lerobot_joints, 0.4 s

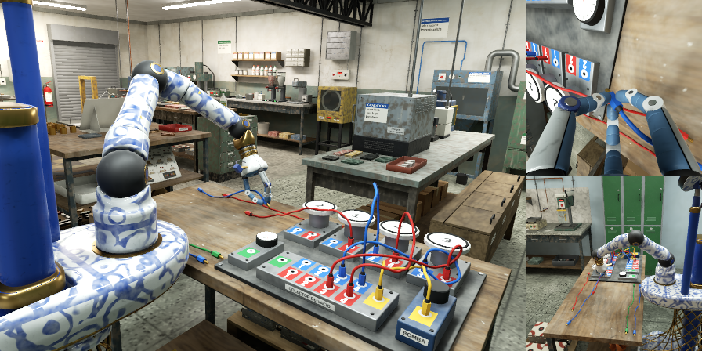R joints -48 48 -54 100 10 52 -74, 522 -39 966, -3 -50 -87, 31 82 -48, 9, tips 0 -14 144, 12 4 146, -11 4 146. Torso joints 570. Base. Camera -369 -773 1363, 74 62 -26, 65 -76 3
{"j1.pos": -48.1, "j2.pos": 48.3, "j3.pos": -54.3, "j4.pos": 99.8, "j5.pos": 10.0, "j6.pos": 52.0, "j7.pos": -74.2, "grip.pos": 7, "thumb_x.pos": 0.0, "thumb_y.pos": -13.7, "thumb_z.pos": 144.3, "index_x.pos": 11.9, "index_y.pos": 4.0, "index_z.pos": 145.6, "middle_x.pos": -11.3, "middle_y.pos": 3.8, "middle_z.pos": 145.5, "t1.pos": 570.4, "forward.pos": 0.0, "left.pos": 0.0, "turn_left.pos": 0.0}

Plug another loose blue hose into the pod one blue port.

{"j1.pos": -46.8, "j2.pos": 34.4, "j3.pos": -57.9, "j4.pos": 114.2, "j5.pos": 20.3, "j6.pos": 44.8, "j7.pos": -70.8, "grip.pos": 8, "thumb_x.pos": 0.0, "thumb_y.pos": 3.6, "thumb_z.pos": 134.4, "index_x.pos": -16.0, "index_y.pos": -9.7, "index_z.pos": 125.6, "middle_x.pos": 16.7, "middle_y.pos": -9.2, "middle_z.pos": 125.5, "t1.pos": 571.0, "forward.pos": 0.0, "left.pos": -0.1, "turn_left.pos": 0.0}
